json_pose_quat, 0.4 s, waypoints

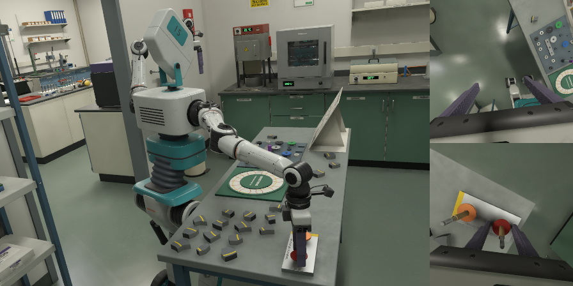R -183 -777 857, -1 0 -100, -78 -62 0, 62. L 438 243 1277, 0 0 -100, 0 -100 0, 128. Base. Camera -937 -1218 1519, 68 66 -32, 67 -73 -10
{"right": {"position": [-0.183, -0.777, 0.857], "rotation": [0.000, -0.900, 0.435, 0.004], "gripper": 0.062}, "left": {"position": [0.438, 0.243, 1.277], "rotation": [0.000, 1.000, 0.000, 0.000], "gripper": 0.128}, "base": [0.000, 0.000, 0.000]}

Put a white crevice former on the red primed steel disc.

{"right": {"position": [-0.182, -0.777, 0.901], "rotation": [0.000, -0.900, 0.435, -0.001]}}
